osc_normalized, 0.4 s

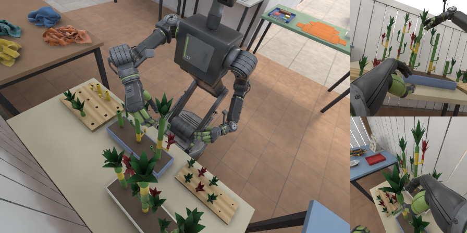R 530 125 394, -33 52 -79, 84 54 1, 37, tips 15 21 125, 24 73 126, 7 73 125, -10 41 66, -21 40 59. L 269 213 74, 57 -74 -35, -76 -32 -56, 28, tips 14 -25 125, 24 -68 125, 6 -69 125, -10 -41 66, -21 -40 59. Base. Camera 801 367 872, -53 -31 -79, -64 76 13

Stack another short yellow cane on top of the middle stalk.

[0.068, -0.383, 0.246, -0.071, -0.052, 0.114, 0.23, 0.000, 0.000, 0.000, 0.000, 0.000, 0.000, 0.000, 0.000, 0.000, 0.000, 0.000, 0.000, -0.002, -0.007, 0.005, 0.000, 0.002, -0.001, 0.000, 0.000, 0.000, 0.41, 0.000, 0.000, 0.000, 0.000, 0.000, 0.000, 0.000, 0.000, 0.000, 0.000, 0.000, 0.000, 0.000, 0.000, 0.000, 0.000, 0.000, 0.000]
